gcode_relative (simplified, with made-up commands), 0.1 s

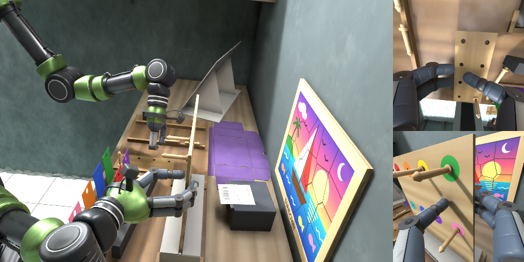R 636 -394 228, 91 41 0, 41 -91 0, 31, tips 0 -25 145, 12 24 147, -12 23 146. L 593 -36 75, 3 8 -100, -23 -97 -8, 12, tips 0 15 129, 12 -14 130, -12 -15 130. Base. Camera 565 -845 614, 16 85 -50, 99 -13 9

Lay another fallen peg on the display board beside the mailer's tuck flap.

T1 G91 G1 X0.0 Y0.0 Z0.0 A0.0 B0.0 C0.0 S30.2
T2 G91 G1 X-8.9 Y-19.2 Z-5.7 A0.5 B-0.1 C-0.9 S12.4
